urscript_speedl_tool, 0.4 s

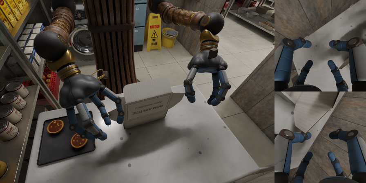R -85 400 190, 52 66 -54, 5 -65 -75, 80, tips 0 -50 179, 50 0 179, 0 50 179, -50 0 179. L 263 391 305, -9 66 -75, -91 -37 -21, 80, tips 0 50 178, 49 0 178, 0 -49 178, -49 0 178. Base. Camera 595, 3 76 65, 100 -4 0

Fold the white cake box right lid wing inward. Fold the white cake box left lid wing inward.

speedl(in_tool([0.038, -0.043, -0.029, 0.02, -0.01, 0.01]), a=5) # right
rq_move(150) # right
set_thumb([0.000, 0.000, 0.000]) # right
set_index([0.000, 0.000, 0.000]) # right
set_middle([0.000, 0.000, 0.000]) # right
set_ring([0.000, 0.000, 0.000]) # right
speedl(in_tool([-0.046, 0.036, -0.029, 0.00, -0.04, -0.02]), a=5) # left
rq_move(151) # left
set_thumb([0.000, 0.000, 0.000]) # left
set_index([0.000, 0.000, 0.000]) # left
set_middle([0.000, 0.000, 0.000]) # left
set_ring([0.000, 0.000, 0.000]) # left
set_base([0.000, 0.000, 0.000])
